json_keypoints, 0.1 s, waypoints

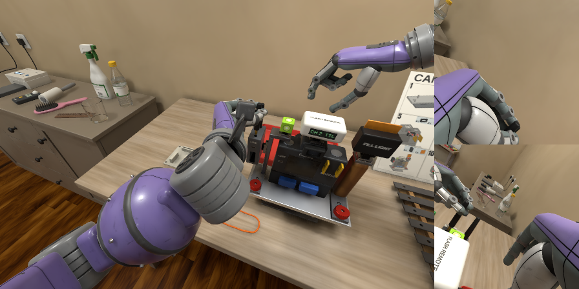R 552 -230 259, 18 25 -95, 55 78 31, 22, tips 15 21 124, 15 72 125, 6 43 74, -10 40 66. L 521 -83 250, 59 -79 -17, -79 -61 3, 3, tips 15 -37 124, 24 -55 125, 7 -56 126, -10 -43 56. Base. Head 0 40. Camera 189 0 438, 77 0 -64, 0 -100 0
{"right": {"points": [530.6, -260.2, 372.9, 541.0, -246.7, 252.3, 563.9, -214.3, 265.1], "thumb": [14.8, 21.1, 124.0], "index": [15.5, 72.4, 125.4], "middle": [6.0, 43.2, 73.8], "ring": [-9.8, 40.0, 66.0]}, "left": {"points": [449.9, 10.8, 270.9, 512.1, -90.4, 250.3, 530.3, -76.5, 249.5], "thumb": [15.3, -37.4, 124.3], "index": [23.6, -55.1, 124.9], "middle": [7.3, -55.7, 125.8], "ring": [-10.3, -43.2, 55.9]}, "base": [0.0, 0.0, 0.000], "head": [0.000, 0.698]}

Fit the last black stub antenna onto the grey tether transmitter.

{"right": {"points": [531.8, -260.4, 373.2, 540.9, -246.8, 252.5, 564.1, -214.2, 265.2], "thumb": [14.5, 20.8, 124.0], "index": [15.7, 72.6, 125.4], "middle": [5.9, 43.4, 72.9], "ring": [-9.8, 39.8, 65.6]}, "left": {"points": [446.8, 12.5, 267.3, 510.5, -88.2, 249.5, 526.4, -76.0, 248.9], "thumb": [15.4, -56.9, 116.5], "index": [22.0, -46.8, 121.4], "middle": [5.3, -44.6, 120.7], "ring": [-10.2, -42.3, 55.8]}, "base": [0.1, -0.1, 0.000], "head": [-0.009, 0.697]}
